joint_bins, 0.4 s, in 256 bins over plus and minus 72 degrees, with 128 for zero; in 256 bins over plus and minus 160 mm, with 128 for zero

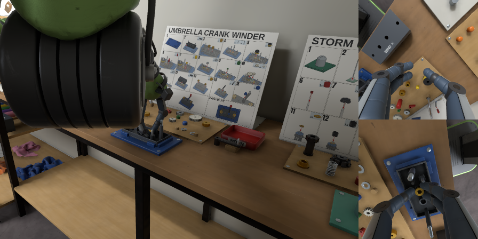R joints -40 -5 102 -31 -74 -125, 407 -13 32, -4 0 -100, -97 23 4, 11, tips 0 -15 145, 12 12 147, -12 14 147. L joints -4 -5 111 -27 -76 -139, 477 244 91, 0 1 -100, 79 62 0, 20, tips 0 19 145, 12 -18 147, -12 -18 147. Torso joints 642. Base. Camera -50 -405 302, 78 51 -37, 56 -82 5

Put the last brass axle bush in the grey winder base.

128 128 134 128 123 126 36 128 126 128 128 130 128 128 129 128 112 137 111 122 130 143 42 128 128 128 128 128 128 128 128 128 128 128 128 128
